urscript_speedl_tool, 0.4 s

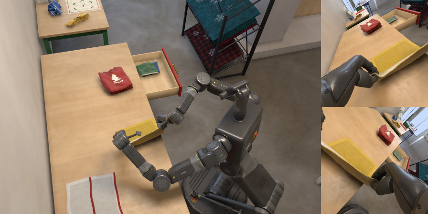R 99 1485 1011, 5 100 -7, -57 8 82, 0, tips 16 42 123, 21 56 125, 4 53 124, -13 50 122, -28 52 110. L -117 1490 900, 20 98 5, 39 -3 -92, 0, tips 15 -43 123, 22 -54 126, 4 -56 125, -13 -49 122, -27 -51 110. Base. Camera 2383, 5 78 62, 100 -6 0

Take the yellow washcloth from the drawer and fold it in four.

speedl(in_tool([-0.011, 0.074, 0.021, 0.16, 0.00, 0.03]), a=5) # right
rq_move(255) # right
set_thumb([0.000, 0.000, 0.000]) # right
set_index([0.000, 0.000, 0.000]) # right
set_middle([0.000, 0.000, 0.000]) # right
set_ring([0.000, 0.000, 0.000]) # right
set_little([0.000, 0.000, 0.000]) # right
speedl(in_tool([-0.009, -0.074, 0.020, -0.18, -0.22, 0.03]), a=5) # left
rq_move(255) # left
set_thumb([0.000, 0.000, 0.000]) # left
set_index([0.000, 0.000, 0.000]) # left
set_middle([0.000, 0.000, 0.000]) # left
set_ring([0.000, 0.000, 0.000]) # left
set_little([0.000, 0.000, 0.000]) # left
set_base([0.000, 0.000, 0.000])
